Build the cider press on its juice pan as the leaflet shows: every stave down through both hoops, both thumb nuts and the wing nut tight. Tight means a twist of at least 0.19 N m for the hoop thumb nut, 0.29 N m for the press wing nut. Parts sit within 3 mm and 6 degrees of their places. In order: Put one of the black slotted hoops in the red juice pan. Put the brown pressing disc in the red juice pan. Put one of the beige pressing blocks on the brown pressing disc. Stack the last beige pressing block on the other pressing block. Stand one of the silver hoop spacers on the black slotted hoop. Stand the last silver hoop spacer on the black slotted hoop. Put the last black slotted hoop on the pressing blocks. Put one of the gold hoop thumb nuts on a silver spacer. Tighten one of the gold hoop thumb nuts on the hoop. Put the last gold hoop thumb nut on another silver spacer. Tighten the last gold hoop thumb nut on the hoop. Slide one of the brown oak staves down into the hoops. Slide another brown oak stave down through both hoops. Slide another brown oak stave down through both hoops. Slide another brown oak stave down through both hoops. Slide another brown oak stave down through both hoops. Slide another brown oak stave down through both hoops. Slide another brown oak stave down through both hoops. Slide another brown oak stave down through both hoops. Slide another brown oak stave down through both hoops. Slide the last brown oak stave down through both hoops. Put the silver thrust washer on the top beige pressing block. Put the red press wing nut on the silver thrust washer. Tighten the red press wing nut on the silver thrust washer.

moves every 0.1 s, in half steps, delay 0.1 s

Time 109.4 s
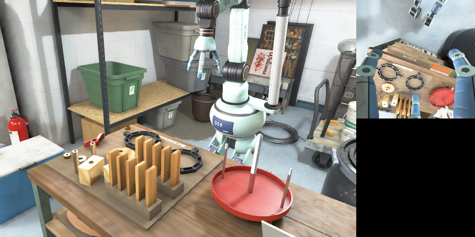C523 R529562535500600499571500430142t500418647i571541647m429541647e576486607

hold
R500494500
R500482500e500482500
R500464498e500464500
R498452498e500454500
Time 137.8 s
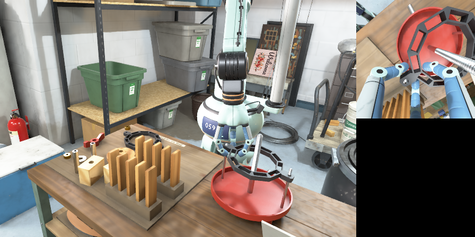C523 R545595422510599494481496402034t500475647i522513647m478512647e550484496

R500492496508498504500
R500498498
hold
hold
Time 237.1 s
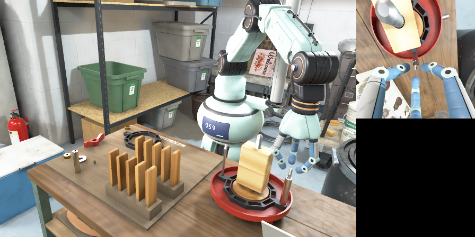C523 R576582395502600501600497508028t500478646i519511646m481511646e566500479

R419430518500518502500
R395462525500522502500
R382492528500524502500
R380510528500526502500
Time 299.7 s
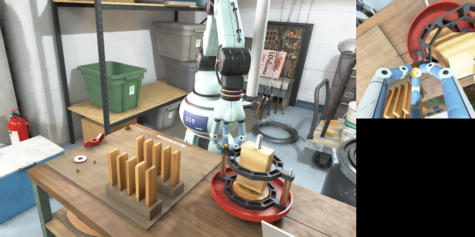C523 R540593425502600498491498400018t500483646i516508646m486508645e537492504

R502500496500556498500
R502500496500522500500
R502500496500504500500
hold
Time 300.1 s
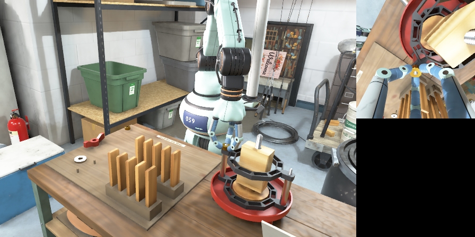C523 R540593425501600498455499411018t500484646i515508646m485508646e538492504

R502500496500508500500
R502500496500544500500
R502500496500576498500
R502500496500556498500
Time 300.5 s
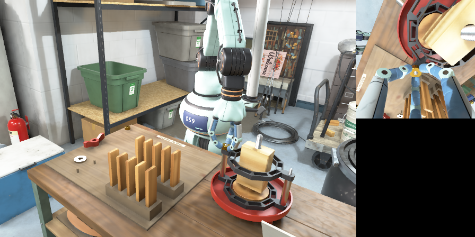C523 R540593425501600498442499419018t500483646i516508646m485508646e538492504

R502500496498522500500i476492487m518485488
hold
Ri474494486m515483488
R502500494500506498500
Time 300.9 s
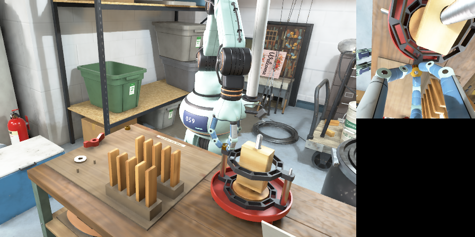C523 R540593426501600498424499435018t500484646i518505646m488510645e538492504

R502500494500530498500
R502500494500550500500i473495486m515482488
R502500494500538500500
hold
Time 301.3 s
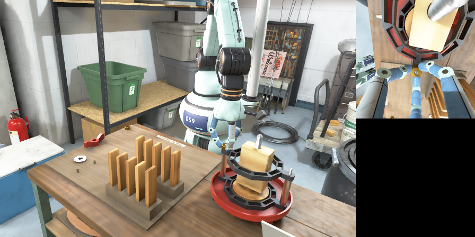C523 R540593426501600498413500451018t500484646i518505646m488510645e538492504

R502500494500504500500i473497486m514482488
hold
Ri473498486m515480487
R500500496500506500500
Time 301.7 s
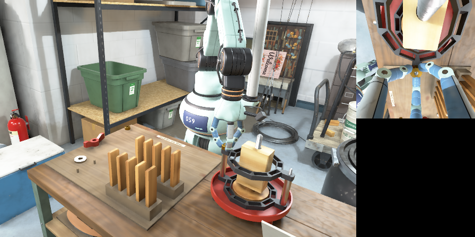C523 R540593425501600498410500457018t500484646i516506646m486510646e538492504

R498500498500530500500
R498500498500550500500
R500500498500538500500
Ri476499488
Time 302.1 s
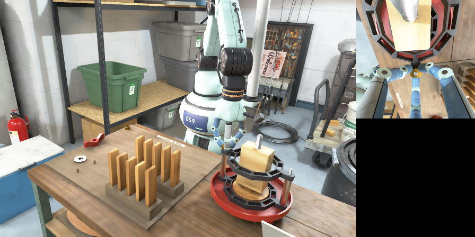C523 R540593425501600498403500476017t500484646i515506645m485509646e538492504

hold
hold
R498500500500530498500i475500487m517479486
R498500500500554498500
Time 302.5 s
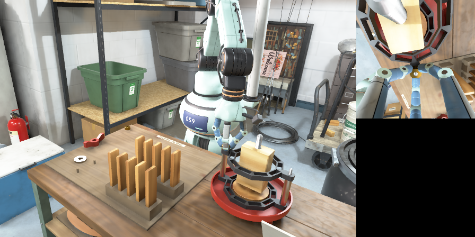C523 R540593425501600498402500482017t500484645i515506645m484509646e538492504

R498500500500540500500
R500500500500516500500i475501487m517478486
hold
Ri475502488
